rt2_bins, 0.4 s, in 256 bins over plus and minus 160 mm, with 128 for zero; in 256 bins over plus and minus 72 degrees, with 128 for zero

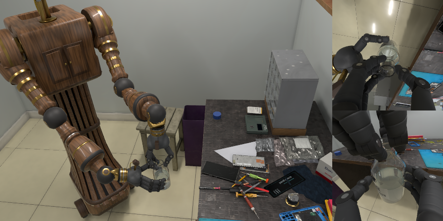R 708 106 81, 45 85 -26, 89 -46 0, 74, tips 0 -45 145, 23 45 147, 0 47 147, -23 46 146. L 712 113 158, 14 -14 -98, 64 77 -2, 31, tips 0 24 145, 23 -12 147, 0 -25 147, -23 -10 146. Camera 1425 -279 1014, -69 43 -59, 59 81 -9

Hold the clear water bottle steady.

0 128 128 128 128 128 128 116 128 131 128 128 128 128 128 128 128 128 128 128 128 128 128 128 128 128 221 128 128 128 128 128 128 128 128 128 128 128 128
